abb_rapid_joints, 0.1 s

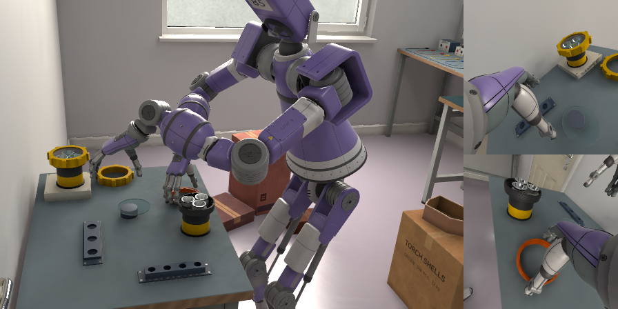R joints 48 56 -63 123 41 -46 30, 356 -91 22, -13 16 -98, 79 61 0, 96, tips 15 -18 120, 21 111 121, 4 111 123, -13 111 120. L joints 79 16 -57 87 37 -74 34, 588 -29 163, 1 -6 -100, -92 38 -3, 96, tips 15 15 121, 21 -108 123, 4 -109 124, -13 -109 120. Torso joints 465. Base. Camera 880 1245 794, -42 -82 -40, -90 43 6
T_ROB_R: MoveAbsJ [47.6,55.9,-62.5,123.1,40.6,-45.6,30.1], vmax, fine, tool0;
T_ROB_R: g_MoveTo 96.0;
T_ROB_R: Set_thumb [14.9,-17.8,120.3];
T_ROB_R: Set_index [20.9,111.4,120.8];
T_ROB_R: Set_middle [3.5,111.1,122.8];
T_ROB_R: Set_ring [-12.9,111.2,119.7];
T_ROB_L: MoveAbsJ [79.2,15.8,-56.9,86.9,36.6,-74.0,34.3], vmax, fine, tool0;
T_ROB_L: g_MoveTo 96.0;
T_ROB_L: Set_thumb [14.8,14.8,121.5];
T_ROB_L: Set_index [20.9,-108.5,122.6];
T_ROB_L: Set_middle [4.1,-108.7,123.8];
T_ROB_L: Set_ring [-12.6,-109.4,119.7];
Set_torso [465.2];
Set_base [0.0,0.0,0.0];

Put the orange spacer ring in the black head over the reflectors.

T_ROB_R: MoveAbsJ [48.0,56.1,-61.6,124.3,40.6,-46.6,31.4], vmax, fine, tool0;
T_ROB_R: Set_thumb [14.9,-11.2,123.4];
T_ROB_R: Set_index [20.9,106.1,123.8];
T_ROB_R: Set_middle [3.5,104.6,125.3];
T_ROB_R: Set_ring [-12.9,103.7,121.7];
T_ROB_L: Set_thumb [14.9,15.0,121.4];
T_ROB_L: Set_index [20.9,-108.1,122.3];
T_ROB_L: Set_middle [4.1,-109.1,122.9];
T_ROB_L: Set_ring [-12.7,-109.4,119.7];
